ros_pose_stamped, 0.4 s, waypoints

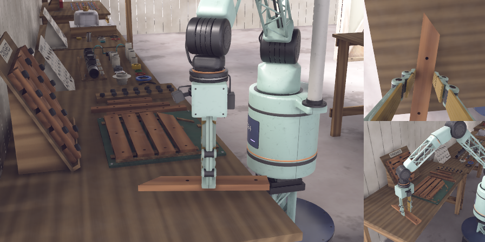R 539 728 86, 0 2 -100, -25 -97 -2, 51. Base. Camera 857 1799 613, -22 -92 -33, -97 23 -1
pose: {position: {x: 0.5394, y: 0.7281, z: 0.0861}, orientation: {x: -0.992, y: 0.126, z: -0.001, w: 0.008}}
gripper: {position: 0.0507}
base: {forward: 0.0000, left: 0.0000, turn_left: 0.000}

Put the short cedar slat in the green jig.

pose: {position: {x: 0.5099, y: 0.5809, z: 0.0869}, orientation: {x: -0.944, y: 0.330, z: 0.000, w: 0.001}}
gripper: {position: 0.0411}
